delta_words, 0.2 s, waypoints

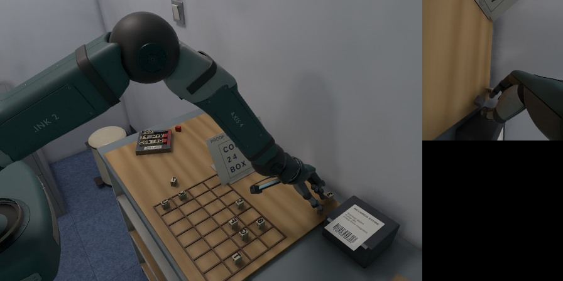R 247 602 549, 54 77 -33, 43 9 90, 16, tips 15 25 124, 16 69 125, 7 44 74. Base. Camera 655, -4 58 81, 100 6 0

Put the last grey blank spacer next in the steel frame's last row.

R left 1 down 12 near 1 tipnear 1 ccw 1 tipright 1t500499500i500500500m500500500 B500500500
